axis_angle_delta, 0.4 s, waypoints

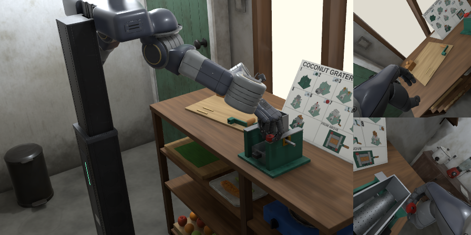R 392 -328 145, 0 0 -100, 32 -95 0, 19, tips 8 28 124, 23 59 124, 6 65 125, -10 43 56, -22 42 51. L 303 333 307, 0 0 -100, -98 20 0, 33, tips 15 -23 124, 23 -71 126, 7 -71 126, -10 -41 66, -21 -39 60. Base. Camera -478 -1396 870, 40 82 -42, 87 -48 -10

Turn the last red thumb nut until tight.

right position: -0.2 -0.1 0.1; rotation: -0.20 0.28 -0.94 0.5; gripper: 2.8; thumb: -0.2 -0.5 -0.1; index: 0.0 0.5 0.0; middle: 0.0 0.5 0.0; ring: 0.0 -0.1 0.0; little: 0.0 0.0 0.0
left position: 0.0 0.0 0.0; rotation: -0.36 0.93 -0.05 0.1; gripper: 3.3; thumb: 0.0 0.0 0.0; middle: 0.0 0.1 0.0; ring: 0.0 0.0 -0.1; little: 0.0 0.0 0.0
base: 0.0 0.0 0.0
